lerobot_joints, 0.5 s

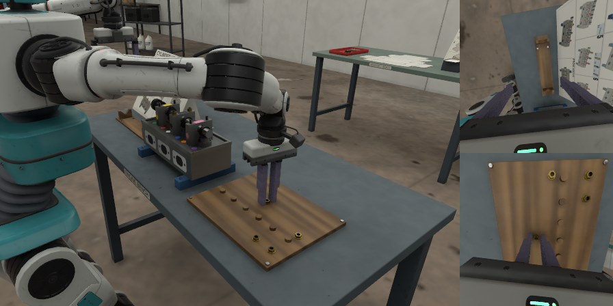R joints 102 69 -123 99 -89 68 -43, 430 -408 15, 0 0 -100, -95 31 0, 22. L joints 105 62 -90 102 -80 101 -57, 443 324 215, 0 0 -100, 99 -15 0, 128. Torso joints 358. Base. Camera -178 -865 504, 65 63 -43, 70 -71 1
{"right_j1.pos": 101.7, "right_j2.pos": 69.1, "right_j3.pos": -122.5, "right_j4.pos": 99.2, "right_j5.pos": -89.3, "right_j6.pos": 68.0, "right_j7.pos": -42.9, "right_grip.pos": 17, "left_j1.pos": 104.9, "left_j2.pos": 61.6, "left_j3.pos": -90.2, "left_j4.pos": 102.3, "left_j5.pos": -80.3, "left_j6.pos": 100.9, "left_j7.pos": -57.3, "left_grip.pos": 100, "t1.pos": 357.8, "forward.pos": 0.0, "left.pos": 0.0, "turn_left.pos": 0.0}

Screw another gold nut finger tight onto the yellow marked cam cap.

{"right_j1.pos": 103.3, "right_j2.pos": 69.8, "right_j3.pos": -121.7, "right_j4.pos": 100.1, "right_j5.pos": -88.9, "right_j6.pos": 70.2, "right_j7.pos": -43.4, "right_grip.pos": 0, "left_j1.pos": 104.9, "left_j2.pos": 61.7, "left_j3.pos": -90.2, "left_j4.pos": 102.3, "left_j5.pos": -80.3, "left_j6.pos": 100.9, "left_j7.pos": -57.3, "left_grip.pos": 100, "t1.pos": 357.9, "forward.pos": 0.0, "left.pos": 0.0, "turn_left.pos": 0.0}
